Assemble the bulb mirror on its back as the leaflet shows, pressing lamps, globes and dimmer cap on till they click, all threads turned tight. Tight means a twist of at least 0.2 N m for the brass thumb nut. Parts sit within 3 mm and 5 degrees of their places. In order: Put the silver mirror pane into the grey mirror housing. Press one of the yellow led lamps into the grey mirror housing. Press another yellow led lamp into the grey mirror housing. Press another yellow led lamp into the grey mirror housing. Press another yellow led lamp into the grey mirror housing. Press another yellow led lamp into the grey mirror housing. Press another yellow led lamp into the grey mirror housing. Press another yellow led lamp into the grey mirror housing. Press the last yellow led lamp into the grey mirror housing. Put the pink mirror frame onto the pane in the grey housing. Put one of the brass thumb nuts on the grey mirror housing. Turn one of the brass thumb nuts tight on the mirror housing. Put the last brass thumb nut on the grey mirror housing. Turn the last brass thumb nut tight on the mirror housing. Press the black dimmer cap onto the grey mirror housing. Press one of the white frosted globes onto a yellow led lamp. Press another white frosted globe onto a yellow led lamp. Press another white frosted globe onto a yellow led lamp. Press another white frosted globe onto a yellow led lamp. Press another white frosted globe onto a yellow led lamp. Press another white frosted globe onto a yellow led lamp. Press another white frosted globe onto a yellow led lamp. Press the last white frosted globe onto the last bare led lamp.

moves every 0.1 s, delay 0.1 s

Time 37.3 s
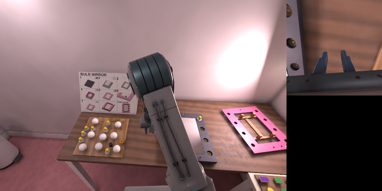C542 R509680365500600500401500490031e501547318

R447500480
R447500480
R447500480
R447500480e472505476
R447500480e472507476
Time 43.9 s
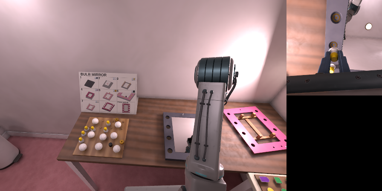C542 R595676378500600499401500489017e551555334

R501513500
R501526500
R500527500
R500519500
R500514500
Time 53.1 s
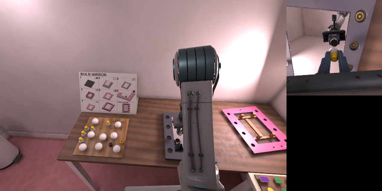C542 R554678362500600500401500489017e531543323

R555497493e527503503
R554497493e529504502
R555497493500500499500e531504501
R555497493
R543498495
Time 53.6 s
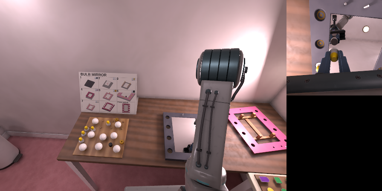C542 R583676359500600500401500489017e547545324

R521499497
hold
hold
hold
hold
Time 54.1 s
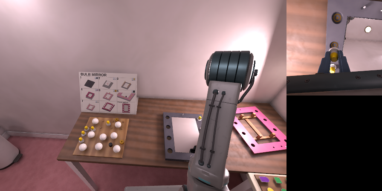C542 R595676357500600500401500489017e554546324

hold
R499500500
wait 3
R500513500
R500525501
R500526501
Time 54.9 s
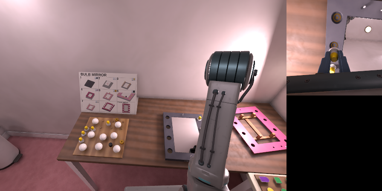C542 R594678357500600500401500489017e554547325

R500519500
R499514500
R500512500
R500512500
R500513500
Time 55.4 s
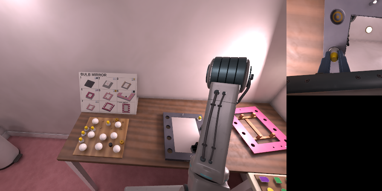C542 R594688358500600500401500489017e559553330

R500511500
hold
hold
R499503500
R499500500499500500514
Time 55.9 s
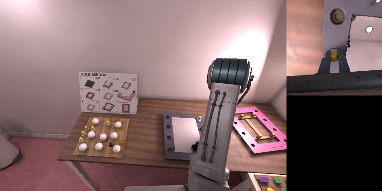C542 R594690358500600500401500490017e560554331

hold
R500499500
hold
R500496500
R495482501
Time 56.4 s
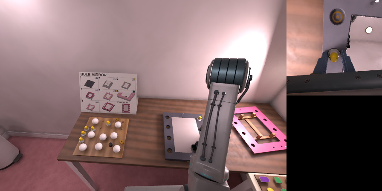C542 R594689357500600499401500490031e559554331

R487470503
R470477506
R454492509500500500500e466491498
R446500512e464496502
R445500512e465497501
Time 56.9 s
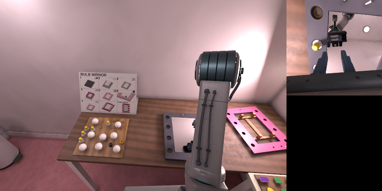C542 R579681360500600499401500489031e548547327

R446500511e465498500
R445500512e465500499
R445500512e466501498
R445500511e466501497
R445500511e466503497
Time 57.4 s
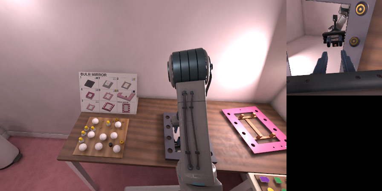C542 R553680366501600499401501490031e529546327

R445500512500500501500e466504496
R446500512e467505495
R446500512e467506495
R445500511e467507494
R445500511e468508494
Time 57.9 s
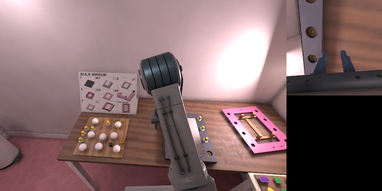C542 R524680372500600499401500490031e510549325

R445500511e470509494
R446500512e471511494
R446500512e471513494
R446500511e472514494
R445499511501500501500e473515495
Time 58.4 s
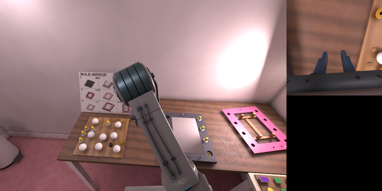C542 R491680379501600499401500490031e493555321

R445500512
R446500511
R446500511
R445499511
R445500512
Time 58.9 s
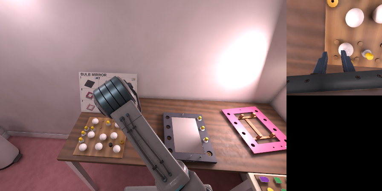C542 R465681385500600500401500490031e479564319

R446500512
R450500510
R469500506
R489500502
hold
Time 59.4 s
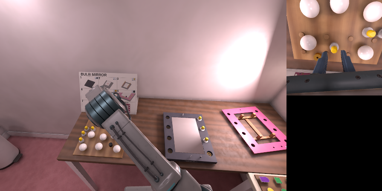C542 R439681390500600500401500490031e470577320

hold
hold
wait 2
R501500501
hold
hold
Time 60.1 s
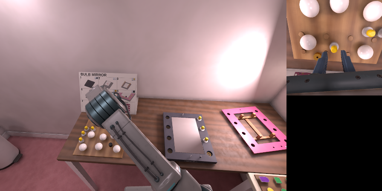C542 R439681390500600500401500490031e470577320

hold
R500513500e496509501
R500526500e494517504
R500527500e495516504
R501518500
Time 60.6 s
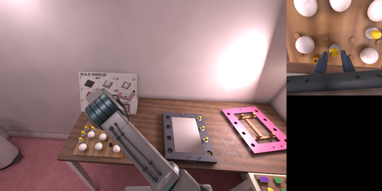C542 R439686390500600500401500490031e469581321

R501510500
hold
R500501500
R500500499500500500469
hold
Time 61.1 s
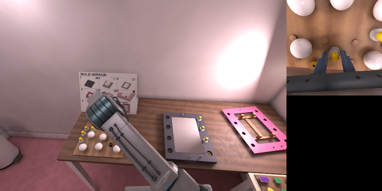C542 R439691390500600500401500490025e468584322

R500500500
hold
R500497500
R500481500
R503465499
R517466494
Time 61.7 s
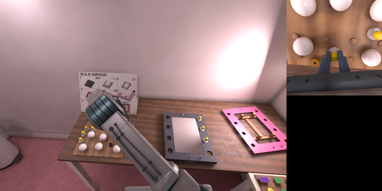C542 R439686390500600500401500490017e469582321

R533477489
R545488485
R550495483
R552499482e518474494
R552500482
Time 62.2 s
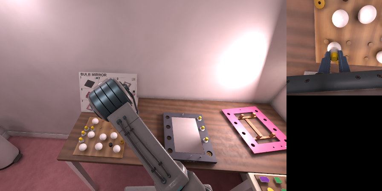C542 R459677383499600500401499490017e477565317

R552499482
R552499482
R553499483
R552500482
R552500482
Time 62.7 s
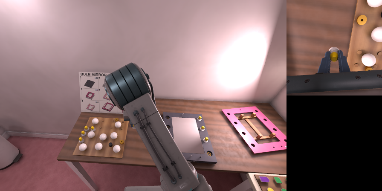C542 R488677374500600500401500490017e490552316

R552499482
R552499483e526487501
R552499482
R552500482
R553499482
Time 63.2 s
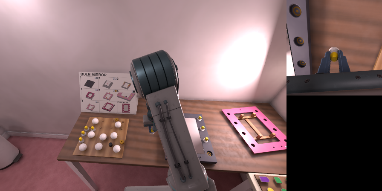C542 R515677364499600500401499490017e505544317

R552499482
R552500482
R552500482
R552499482499500499500
R552499482
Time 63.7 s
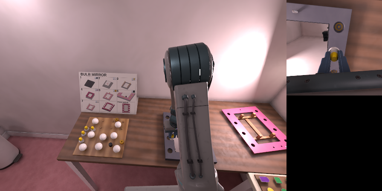C542 R543676354499600500401499490017e524540318

R552500482e530498500
R553500482e531499499
R552499482e532499498
R552499482e532500497
R552499482
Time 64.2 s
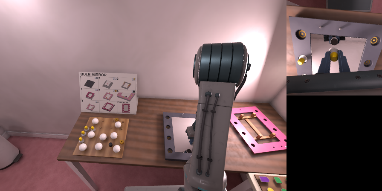C542 R571676345500600499401500490017e541539317

R552499481
R549499483
R531500489
hold
hold
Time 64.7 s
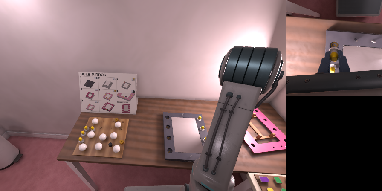C542 R593676337499600500401499490017e557540315

hold
hold
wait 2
R499500500
hold
hold
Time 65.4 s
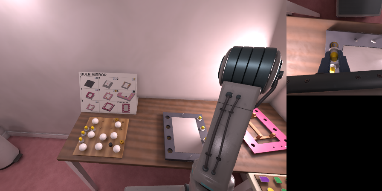C542 R593676337500600499401500490017e557540315

hold
R500513501
R500525501
R500526501
R500518500
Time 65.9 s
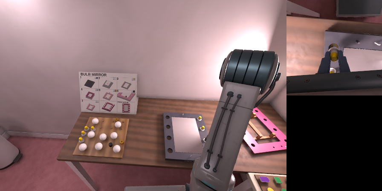C542 R592683337500600499401500490017e560543318

R499513500
R500512500
R499512500
R499513500
hold
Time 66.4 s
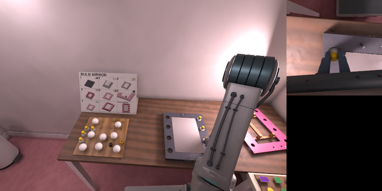C542 R593689338500600500401500490017e565547321

hold
R499503500
R499500500500500500514
R499499500
hold
hold
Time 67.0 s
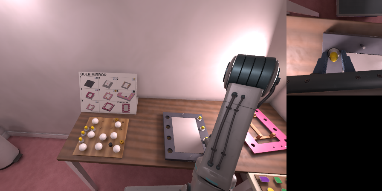C542 R592689337500600500401500490031e566548321

R499497501
R495483502
R488470503
R471476506
R455492510e463491502
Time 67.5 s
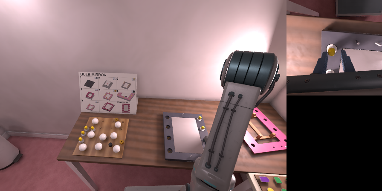C542 R590682338500600500401500490031e559543318

R446500513e462497506
R445501513
R446500512
R446500513
R445500514
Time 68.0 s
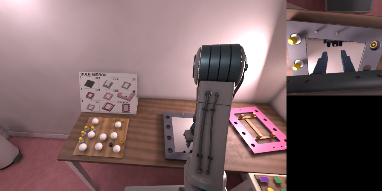C542 R563680344501600500401500490031e540540319

R445500513
R446500512500500501500
R446500513
R446500513e461505495
R445500512e460506493
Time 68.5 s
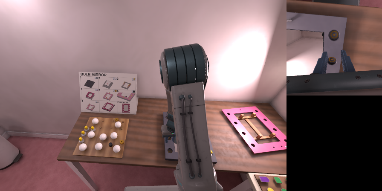C542 R534680351500600499401500490031e519541318

R446500512e463507492
R446500513e465508492
R446500513e466509492
R446500513e468510491
R446500512e469512491
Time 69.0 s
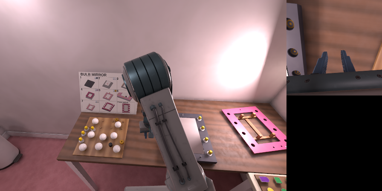C542 R505680358500600499401500490031e499545314

R446499512e470513492
R446499513e472514492
R446500513e473516493
R446500512e474518494
R446500512e475519495
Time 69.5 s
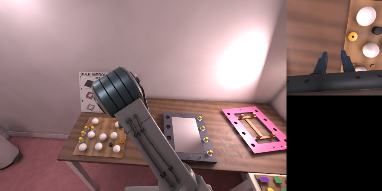C542 R476680365501600499401501490031e483553310

R446500512e476520496
R446500513e477522498
R446500513e479524499
R447500513e480526500
R446499512e482528502
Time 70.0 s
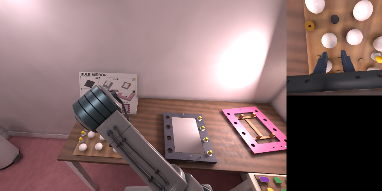C542 R447680371501600499401501490031e470565308

R446500512e483531504
R446500512500499501500e485535507
R450500512e487537509
R469500508501500501500
R489500503
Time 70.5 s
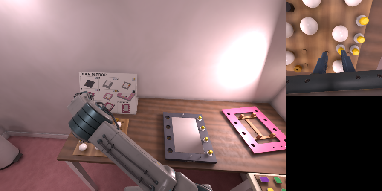C542 R418680378501600499401501489031e460583311

hold
hold
hold
hold
hold
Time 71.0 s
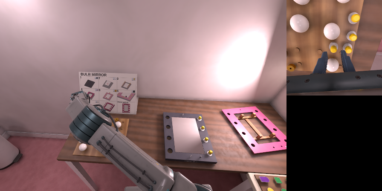C542 R416680379500600500401500490031e460585311

R502500500
hold
hold
hold
R500513500
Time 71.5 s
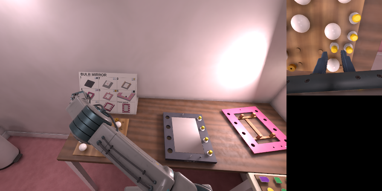C542 R416680379500600500401500490031e460585311

R500526500
R500528500
R500519500
R501510500
R500504500
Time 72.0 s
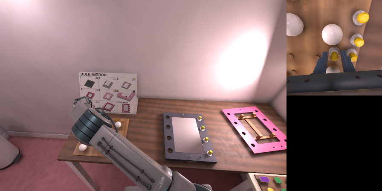C542 R416691379500600500401500490031e459590313

R500501500
hold
R501500500500500500469
hold
hold
hold
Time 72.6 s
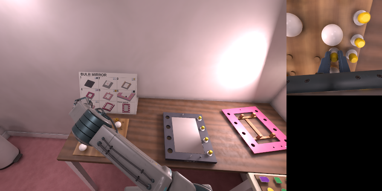C542 R416691379500600500401500490017e459591313

R500497500
R500481500
R504466501
R520467503
R537480507
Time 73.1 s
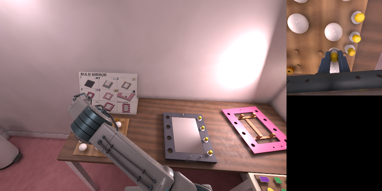C542 R417682379500600500401500489017e460586312

R548490510
R553496510e517477505
R554498510e517481506
R554499510e518483509
R554499511e520484511
